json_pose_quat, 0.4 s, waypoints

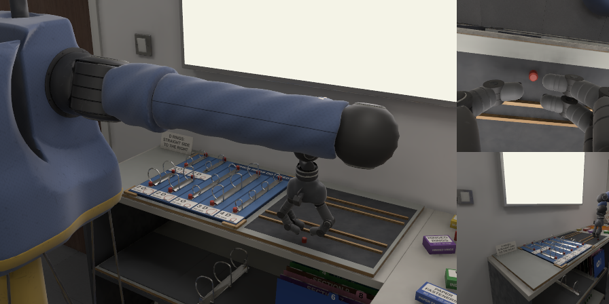R 509 -527 820, 7 1 -100, -6 100 1, 23, tips 0 -24 159, 15 22 160, -15 22 160. Base. Camera -736 -1113 1599, 77 52 -36, 56 -83 -1
{"arm": {"position": [0.509, -0.527, 0.820], "rotation": [0.036, -0.029, 0.999, 0.004], "gripper": 0.023, "thumb": [0.000, -0.024, 0.159], "index": [0.015, 0.022, 0.160], "middle": [-0.015, 0.022, 0.160]}, "base": [0.000, 0.000, 0.000]}

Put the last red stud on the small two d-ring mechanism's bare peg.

{"arm": {"position": [0.508, -0.526, 0.817], "rotation": [0.036, -0.028, 0.999, 0.004], "gripper": 0.015, "thumb": [0.000, -0.018, 0.159], "index": [0.015, 0.017, 0.160], "middle": [-0.015, 0.017, 0.160]}}
